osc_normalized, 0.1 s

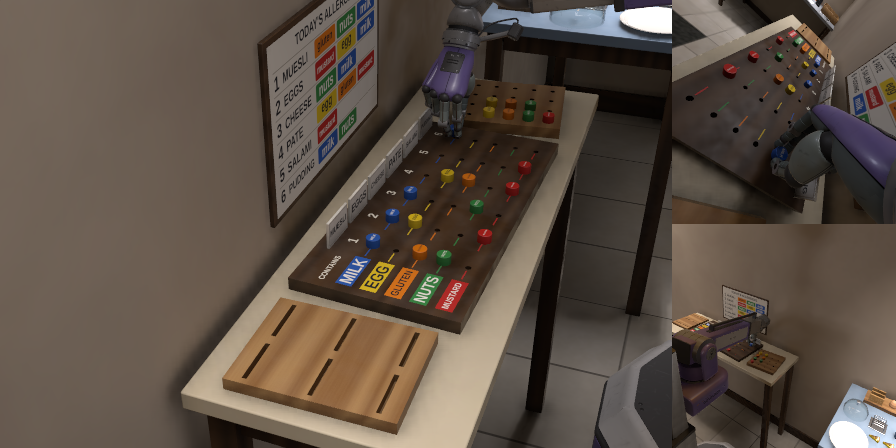R 622 145 42, 0 -11 -99, 7 99 -11, 13, tips 15 32 122, 23 60 122, 6 61 123, -8 29 64, -17 31 56. Base. Camera 277 1533 742, 32 -78 -54, -93 -37 -2

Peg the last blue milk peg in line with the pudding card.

[0.002, -0.007, -0.009, 0.038, -0.004, 0.000, 0.99, 0.000, 0.000, 0.000, 0.000, 0.000, 0.000, 0.000, 0.000, 0.000, 0.000, 0.000, 0.000, 0.000, 0.000, 0.000, 0.000, 0.000, 0.000]
